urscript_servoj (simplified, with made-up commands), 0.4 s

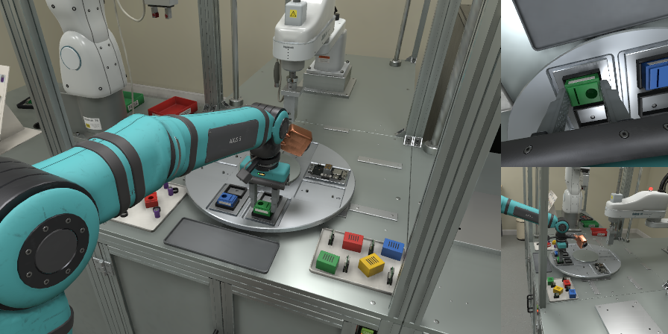R joints 28 12 95 0 73 -7, 687 -339 65, 0 0 -100, 37 93 0, 43. Base. Camera -47 -308 647, 84 0 -54, 0 -100 0
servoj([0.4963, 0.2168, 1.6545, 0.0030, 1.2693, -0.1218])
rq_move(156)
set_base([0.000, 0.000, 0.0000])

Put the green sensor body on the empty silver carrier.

servoj([0.4964, 0.2184, 1.6635, 0.0037, 1.2575, -0.1217])
rq_move(181)
set_base([0.000, 0.000, 0.0001])
